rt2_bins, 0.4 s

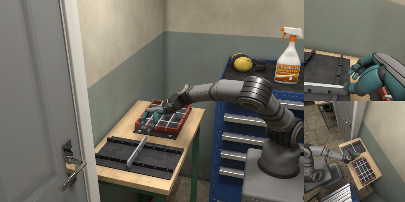R 569 32 79, 27 44 -85, 91 -40 8, 17, tips 13 25 105, 20 53 105, 5 54 105. Base. Camera 173 1078 731, 30 -85 -43, -95 -32 -2

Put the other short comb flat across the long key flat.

0 131 165 122 128 131 172 202 128 128 128 128 128 128 128 128 128 128 128 128
